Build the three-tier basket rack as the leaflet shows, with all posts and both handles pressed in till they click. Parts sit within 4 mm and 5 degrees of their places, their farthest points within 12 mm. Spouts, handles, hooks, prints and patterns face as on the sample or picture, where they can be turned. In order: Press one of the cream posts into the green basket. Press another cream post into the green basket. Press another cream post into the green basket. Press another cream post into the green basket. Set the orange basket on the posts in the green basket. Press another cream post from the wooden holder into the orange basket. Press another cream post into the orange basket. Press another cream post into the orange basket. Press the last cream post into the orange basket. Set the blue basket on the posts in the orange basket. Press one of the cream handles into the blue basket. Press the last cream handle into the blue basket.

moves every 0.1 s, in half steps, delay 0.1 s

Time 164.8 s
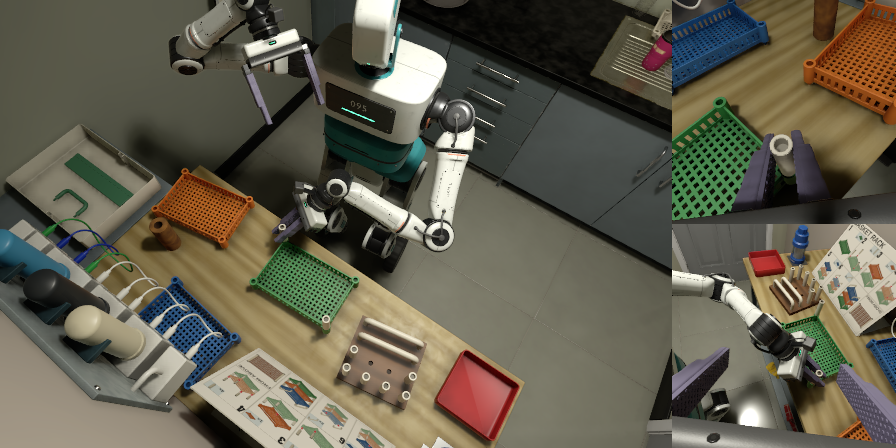C563 R480687422534571438412500452128e403690476 L461770379433570477467500594019e573748371

L500518500500500496500
L500530500
L500538500502500494500
L500544500
L500546500
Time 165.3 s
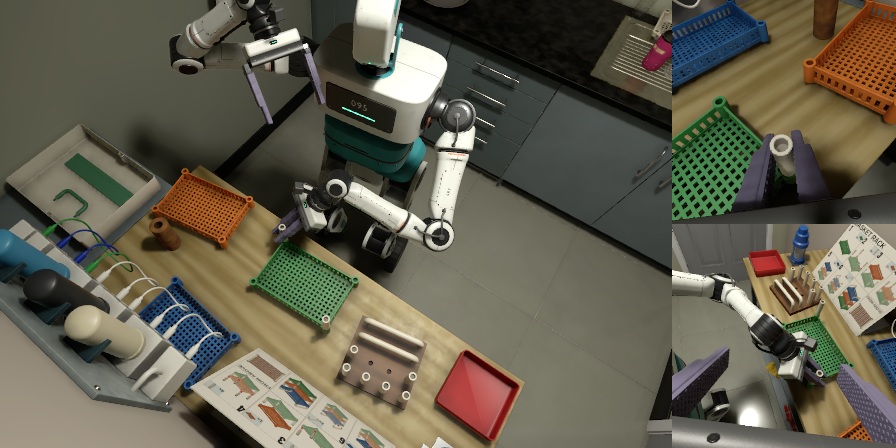C563 R481687422534571438412499452128e403690476 L461770379433571477467500594019e573748371

hold
hold
L502524500504500498500
L500506500502500500521
L500500500
hold
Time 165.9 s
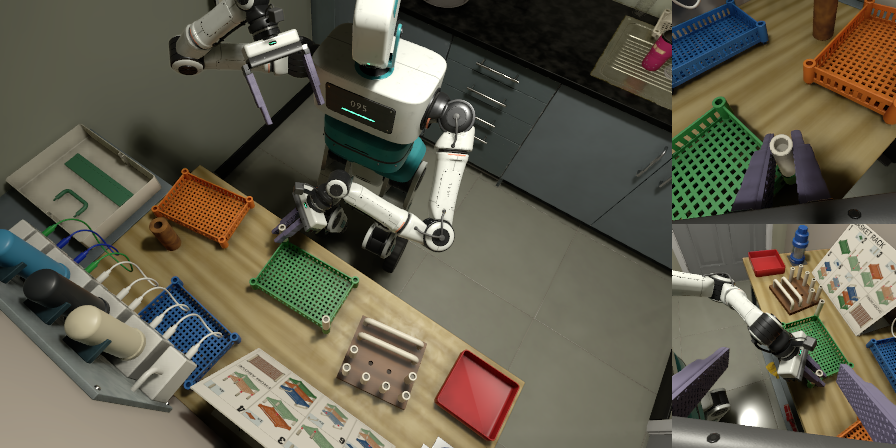C563 R480687422534571438412500452128e403691476 L461770379433570477467500594019e573748371

hold
hold
hold
L500496502
L504482502
